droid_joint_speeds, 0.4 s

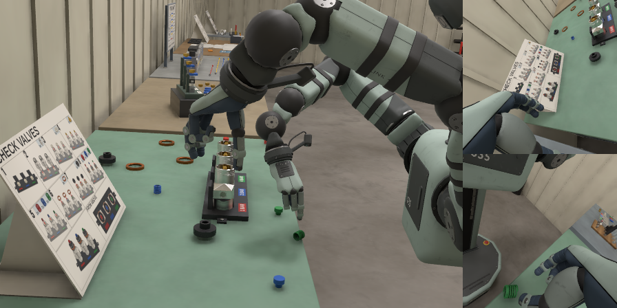R joints 131 29 55 110 31 -51 -93, 368 -60 75, -20 -14 -97, -29 95 -8, 20, tips 12 17 104, 13 62 105, 5 36 62, -8 34 55. L joints 162 36 28 65 59 -62 -90, 504 348 315, -1 0 -100, -82 57 1, 66, tips 13 0 105, 20 -79 106, 5 -78 106, -8 -34 55. Torso joints 621. Base. Camera 409 1093 547, 10 -95 -29, -99 -12 5

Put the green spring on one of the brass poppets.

[-0.15, -0.62, -0.20, -0.63, 0.02, -0.78, -0.35, 0.75, 0.000, 0.000, 0.000, 0.000, 0.000, 0.000, 0.000, 0.000, 0.000, 0.000, 0.000, 0.000, 0.00, 0.00, 0.00, 0.00, 0.00, 0.00, 0.00, 0.18, 0.000, 0.000, 0.000, 0.000, 0.000, 0.000, 0.000, 0.000, 0.000, 0.000, 0.000, 0.000, 0.000, 0.000, 0.000, 0.000]
